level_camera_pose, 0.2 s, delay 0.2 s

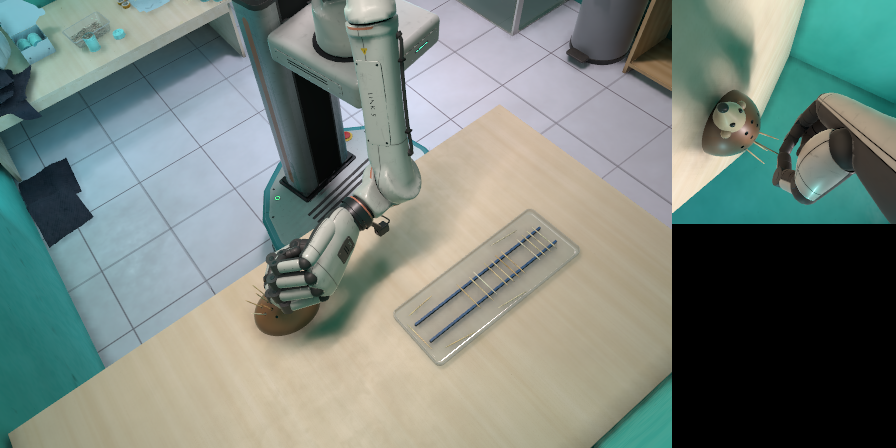R -227 850 444, -97 25 -5, 4 -5 -100, 0, tips 24 58 154, 27 74 156, 9 62 100, -14 58 89, -30 56 81. Base. Camera 954, -9 83 55, 99 11 0
R443713361403525495504495400000t500500500i500500500m500500500r500500500l500500500 B500500500

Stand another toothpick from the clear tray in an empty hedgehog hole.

R444714361403525495504495400001t500503498i500498499l501500500
